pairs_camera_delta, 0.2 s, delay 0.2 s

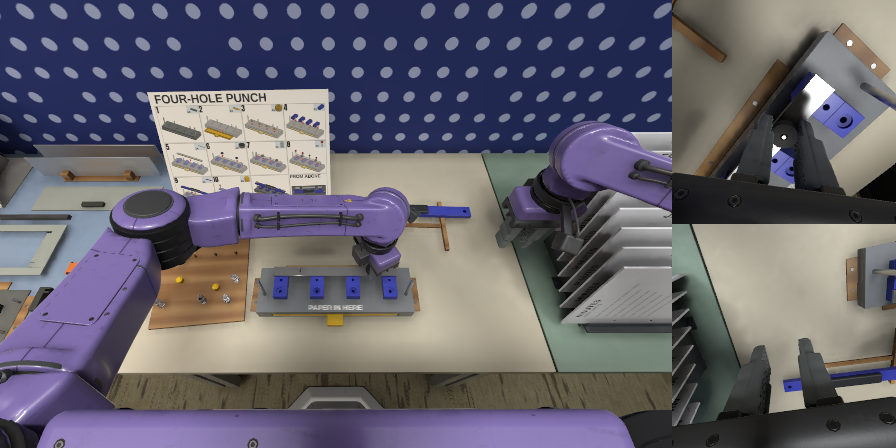R 323 26 577, 0 54 84, -100 0 0, 29. L 78 97 696, 0 54 84, 46 75 -48, 24. Base. Head 0 57. Camera 716, 0 -54 -84

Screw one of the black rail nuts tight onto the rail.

R: position x=+0 y=+0 z=+0 grip=+1 | L: position x=+0 y=+0 z=+0 rotation rx=+0.0 ry=+0.5 rz=+0.8 grip=+15 | base forward=+0 left=+0 turn_left=+0.0
